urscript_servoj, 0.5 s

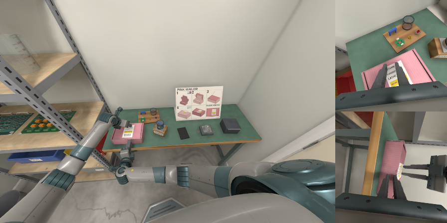R joints 23 -6 -74 71 -51 -76 2, 604 117 879, 93 -12 -34, 34 -4 94, 14. L joints 40 20 -46 79 37 -67 5, 745 109 910, 42 -27 -87, -53 -85 0, 29. Torso joints 909. Base. Head -18 46. Camera 131 -23 1635, 66 -21 -72, -31 -95 0
servoj([0.3947, -0.1085, -1.2910, 1.2326, -0.8877, -1.3317, 0.0379]) # right
rq_move(227) # right
servoj([0.6915, 0.3427, -0.7965, 1.3738, 0.6493, -1.1614, 0.0848]) # left
rq_move(197) # left
set_torso([0.909])
set_base([0.000, 0.000, 0.0000])
set_head([-0.3132, 0.8040])

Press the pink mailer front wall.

servoj([0.3950, -0.1085, -1.2909, 1.2338, -0.8874, -1.3321, 0.0365]) # right
servoj([0.6250, 0.3970, -0.7906, 1.5041, 0.6296, -1.1876, 0.1323]) # left
rq_move(196) # left
set_base([0.000, 0.000, 0.0003])
